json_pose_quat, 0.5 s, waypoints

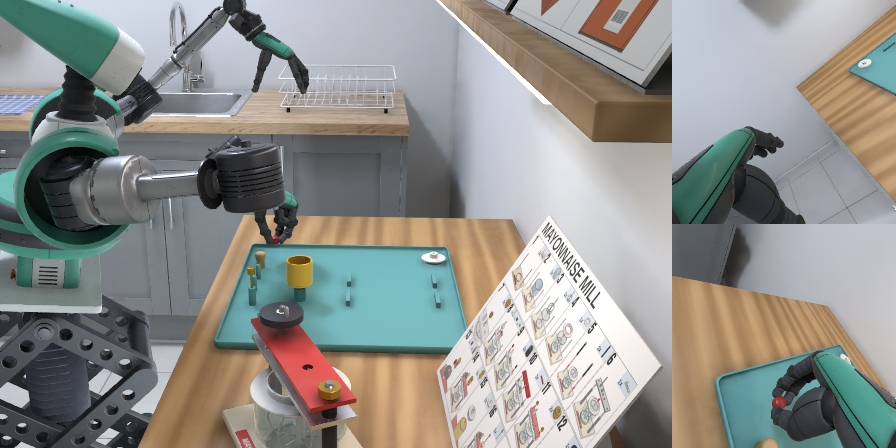R 424 8 59, 0 1 -100, 94 34 0, 7, tips 15 35 124, 24 58 125, 6 57 125, -10 42 57, -22 41 51. L 529 395 293, 0 1 -100, -94 34 1, 96, tips 15 12 123, 21 -106 124, 4 -106 125, -13 -107 122, -28 -104 102. Base. Camera 107 -1458 640, 28 90 -35, 96 -29 0
{"right": {"position": [0.424, 0.008, 0.059], "rotation": [0.003, -0.575, -0.818, -0.005], "gripper": 0.007, "thumb": [0.015, 0.035, 0.124], "index": [0.024, 0.058, 0.125], "middle": [0.006, 0.057, 0.125], "ring": [-0.010, 0.042, 0.057], "little": [-0.022, 0.041, 0.051]}, "left": {"position": [0.529, 0.395, 0.293], "rotation": [0.000, -0.574, 0.819, 0.003], "gripper": 0.096, "thumb": [0.015, 0.012, 0.123], "index": [0.021, -0.106, 0.124], "middle": [0.004, -0.106, 0.125], "ring": [-0.013, -0.107, 0.122], "little": [-0.028, -0.104, 0.102]}, "base": [0.000, 0.000, 0.000]}

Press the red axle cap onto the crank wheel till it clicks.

{"right": {"position": [0.449, -0.106, 0.101], "rotation": [0.004, -0.579, -0.815, -0.005], "gripper": 0.000, "thumb": [0.016, 0.046, 0.121], "index": [0.023, 0.051, 0.123], "middle": [0.006, 0.053, 0.123], "ring": [-0.010, 0.042, 0.056], "little": [-0.021, 0.041, 0.051]}, "left": {"rotation": [0.001, -0.574, 0.819, 0.004]}}
